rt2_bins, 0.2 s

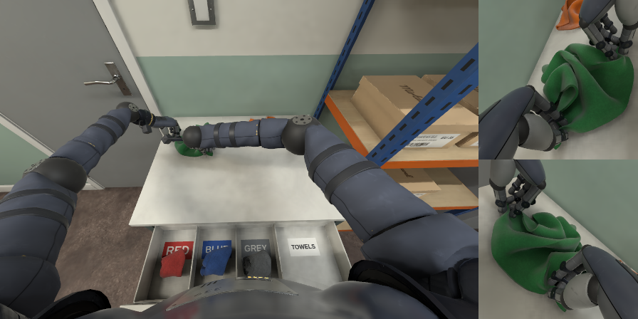R 609 107 818, 5 -1 -100, 100 -6 5, 0, tips 15 37 126, 24 52 126, 4 51 126, -12 47 121, -28 49 109. L 701 249 817, 3 -4 -100, -56 83 -5, 2, tips 14 -35 126, 22 -52 126, 4 -52 125, -13 -47 121, -27 -49 110. Base. Head -5 52. Camera 123 -7 1356, 62 -5 -79, -9 -100 0

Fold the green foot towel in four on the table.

0 128 128 128 128 128 128 255 128 128 128 128 128 128 128 128 128 128 128 128 128 128 128 128 128 128 128 128 128 255 131 105 113 127 141 120 129 135 124 128 128 128 128 128 128 128 128 128 128 128
